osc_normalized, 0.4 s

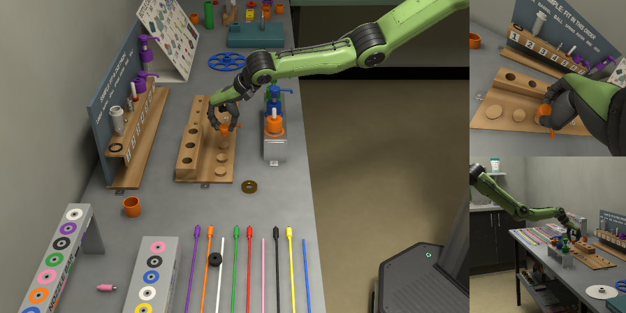R 600 -503 103, 0 0 -100, 61 -80 0, 23, tips 15 26 124, 24 64 125, 7 65 125, -10 42 56. Base. Camera 1096 473 857, -37 -69 -62, -87 49 -3

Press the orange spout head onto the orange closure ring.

[-0.009, -0.010, -0.002, 0.000, 0.000, 0.000, 0.82, 0.006, 0.010, 0.002, 0.000, 0.000, 0.000, 0.000, 0.000, 0.000, 0.000, 0.011, -0.010, -0.261, -0.010, 0.121]
